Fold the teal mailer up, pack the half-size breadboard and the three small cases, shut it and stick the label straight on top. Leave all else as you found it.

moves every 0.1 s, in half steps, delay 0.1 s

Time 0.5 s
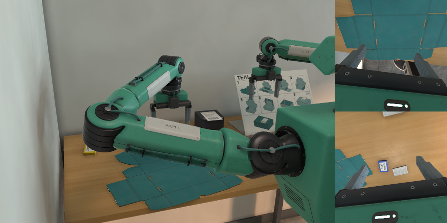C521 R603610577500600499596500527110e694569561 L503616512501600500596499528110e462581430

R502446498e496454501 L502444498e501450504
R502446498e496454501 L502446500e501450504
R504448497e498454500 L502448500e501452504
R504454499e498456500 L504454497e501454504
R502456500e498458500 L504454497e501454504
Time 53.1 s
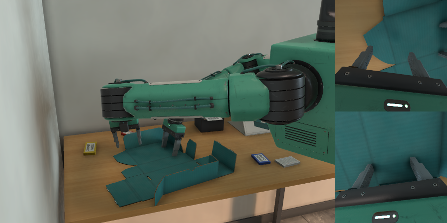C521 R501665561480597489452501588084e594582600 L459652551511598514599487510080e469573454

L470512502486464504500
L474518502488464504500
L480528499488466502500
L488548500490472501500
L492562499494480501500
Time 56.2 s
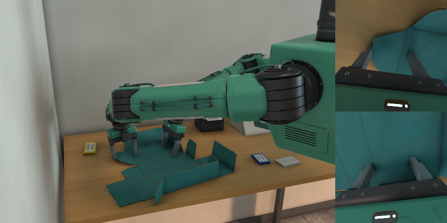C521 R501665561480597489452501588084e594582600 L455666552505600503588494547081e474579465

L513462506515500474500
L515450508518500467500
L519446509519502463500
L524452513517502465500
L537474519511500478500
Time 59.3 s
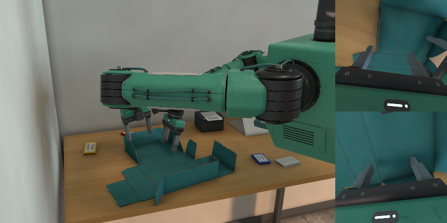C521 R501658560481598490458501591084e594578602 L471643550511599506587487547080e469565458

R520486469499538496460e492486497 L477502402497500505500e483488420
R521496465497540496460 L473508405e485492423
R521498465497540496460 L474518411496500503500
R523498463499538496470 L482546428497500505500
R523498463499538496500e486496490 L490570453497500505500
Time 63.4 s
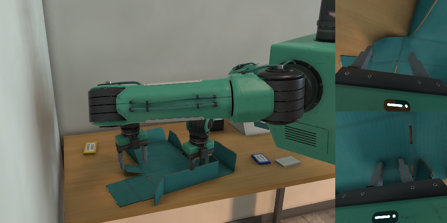C521 R527666517497600506588500547033e582591588 L467660524504600502588495547082e465569436

L476544487
L478550489
L493530495
L507510505
L513500508
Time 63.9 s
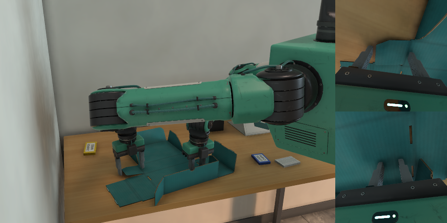C521 R527666517497600506588500547033e582591588 L465666522505600503588494547080e465572436

L511486507505500491500
L509472505510500483500
L511460505513500474500e498496470
L515450506514500472500e498496472
L519446509516500470500e500502468
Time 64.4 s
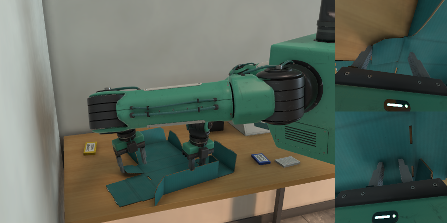C521 R527666517497600506588500547033e582591588 L467662523516598508587482546081e465572432

L524450511516500470500e500510474
L531468518513500476500e501506490
L541486523508500485500e501508508
L550500527
L552510529
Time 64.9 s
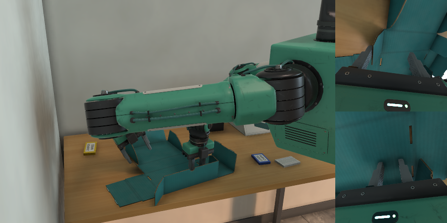C521 R527666517497600506588500547033e582591588 L474651527537591520580458543080e465573428

L552516529
L550524525
L541538521
L530542516498500502500
L515508508492500513500e500482530
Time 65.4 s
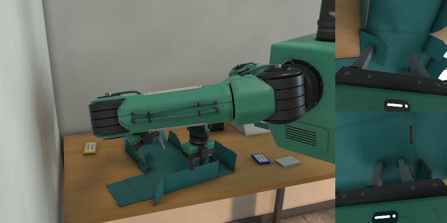C521 R527666517496600506588500547033e582591588 L487657534537591520580458543080e466577434

L505464503487498526500
L498432500484500532500
L493428493482500533500
L480440470487500522500
L466458444493500511520e492462457
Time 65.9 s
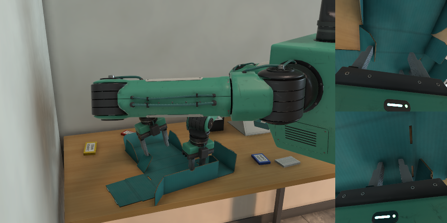C521 R527666517496600506588501547033e582591588 L489648535517598509586481547080e465566442

L453480424e494478428
L448492416498500502500e495488420
L448500412497500505500e499496415
L448500412497500505500e501498419
L446502413497500505500e507494418
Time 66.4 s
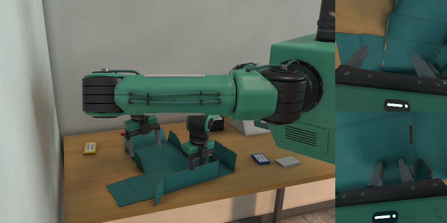C521 R527666517496600506588500547033e582591588 L478643516510599506587488547100e464560424

L446502413497500505500
L448508414497500505500
L451516420497500505500
L461546437497500505500
L472574457e503520490
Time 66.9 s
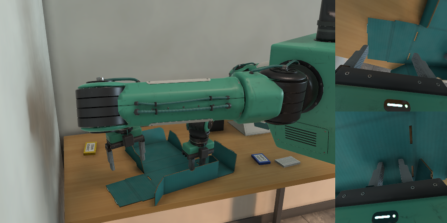C521 R527666517496600506588500547033e582591588 L464644493506600504588493547100e467560403

L485594480498500502500
L495594495
L502572500
L500542500
L500516502
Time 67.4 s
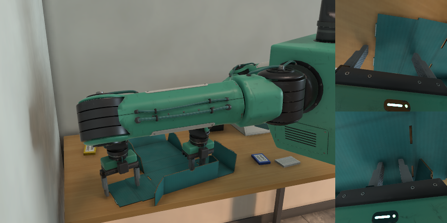C521 R527666517497600506588500547033e582591588 L460665487504600502588495547100e467567404

L500506502
hold
hold
L517504510
L531502518
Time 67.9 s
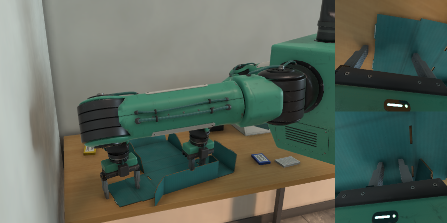C521 R527666517496600506588500547033e582591588 L460667487503600502588496548100e466568405

L528500516
L515500508
L511496507
L511490507
L511482507
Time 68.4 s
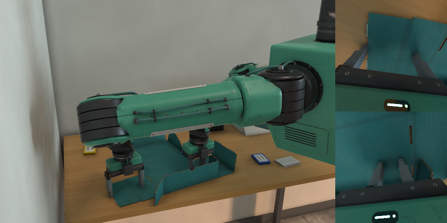C521 R527666517497600506588500547033e582591588 L463667489503600502588497548102e466568406

L513476506
L515472508
L517470510e499482504
L520470511e499482504
L524470513e500490500
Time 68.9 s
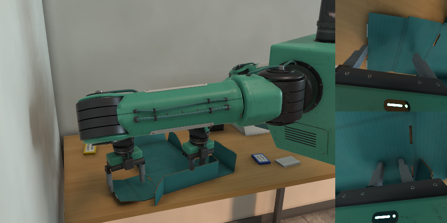C521 R527666517497600506588500547033e582591588 L464661490502600502588497548103e466565405

L528472514
L526478515
L502502502
L474528487
L465550483
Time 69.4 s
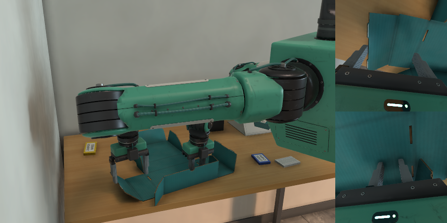C521 R527666517496600506588500547033e582590588 L467655491502600501588497548101e466563405

L472554486
L489542493
L502526502
L513512508
L517502510e496496515
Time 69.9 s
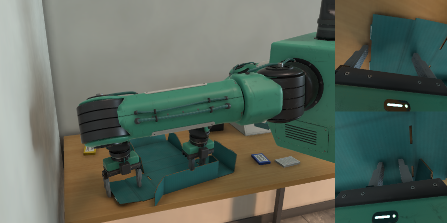C521 R527666517497600506588500547033e582590588 L462666489504600502588495547100e467568405

L515486508503500492500
L511470507508500485500
R500500500500500500500 L500506500499500504500
hold
hold
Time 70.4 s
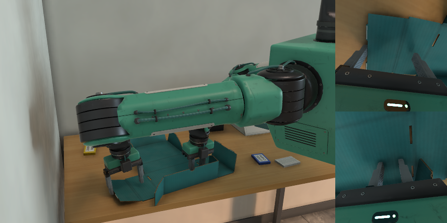C521 R527665517497600506588500547033e582591588 L463665489506600504588493547100e466567405

L502498500
hold
R504506501
R504518501
R504528501
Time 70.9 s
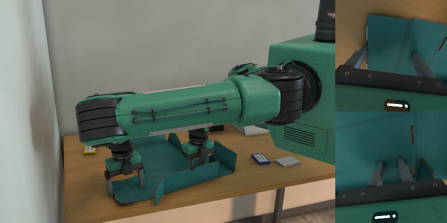C521 R527665517497600505588500547033e582591588 L463666489504600502588496547100e466567406

R504530501 L506500501
L510498503501500496500
L510484503507500489500
L513468504510500483500
L519450505511500478500
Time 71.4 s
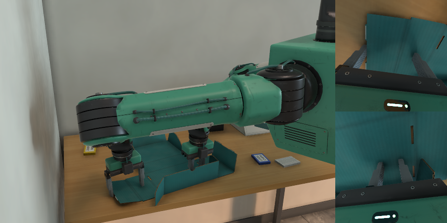C521 R527666517497600505588500547033e582591588 L464665490506600504588493547101e466567404

L523440509511500476500
L530438514511500476500
L539446519509500479500e501488494
L550470524506500485500
L556494529503500492500
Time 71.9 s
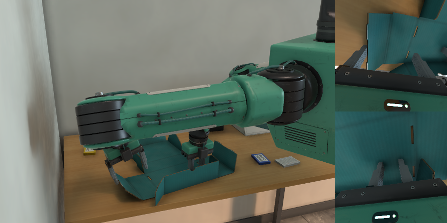C521 R527666517497600505588501547033e582592588 L469651492524596513585472545101e468565398

L559512532
R504530501 L557518531
L556526529
L550536527
L539548521e495520535
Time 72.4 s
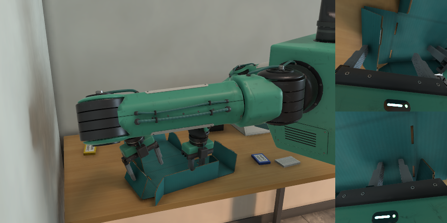C521 R527666517497600505588501547033e582592588 L483653499527595514584470545100e466566405

L526542515500500502500e496514529
L515504506492500515500e494488531
L504460501485500526500
L498428500484500530500
L496422499486500528500
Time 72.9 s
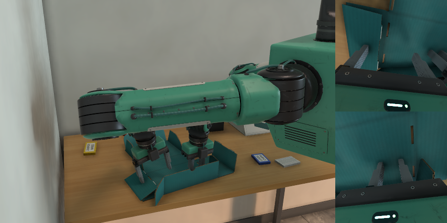C521 R527666517497600505588501547033e582591588 L489657502518598509586480546100e465566413

L496434499
L496454499
L495476497
hold
L500500500
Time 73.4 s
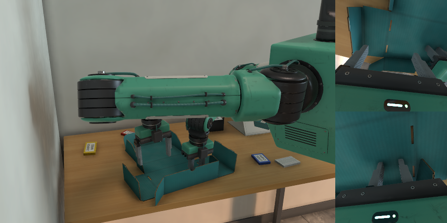C521 R527666517497600505588501547033e582591588 L488643502505600503588494547100e465558414

hold
hold
L513500474487500496500e501492504
Re501512496 L527500446474500489460e501490504
L532498435468500486460e500496502
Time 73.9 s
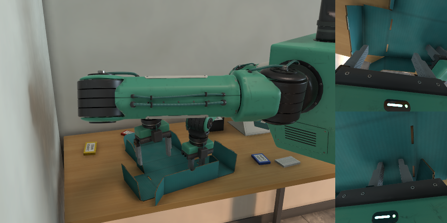C521 R527666517497600505588501547033e582592588 L489643500507600500588494548100e465557414

L533498433470500486460e499494496
L538502426479502493460
L539502418490502497460
L539516414496500503463
L530528423501500504500
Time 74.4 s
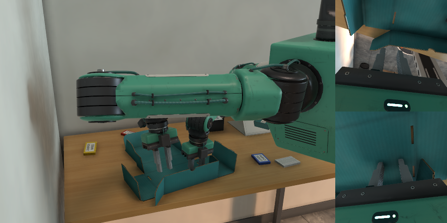C521 R527666517497600505588501547033e582591588 L498643481515597480588497548019e465557408

L513552448511500509500
L496572474522500515500e514524452
L487580492529500518500
L478576501528500516500
L457552510517500510500
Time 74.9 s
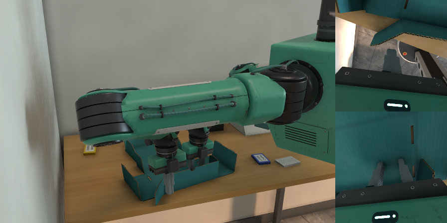C521 R527666517497600505588501547033e582591588 L500658469505600492588500548000e469563394

L435526523
L427508542
L437502557502500498500e486496542
L459498570505500493500e483494553
L482498577508500485500
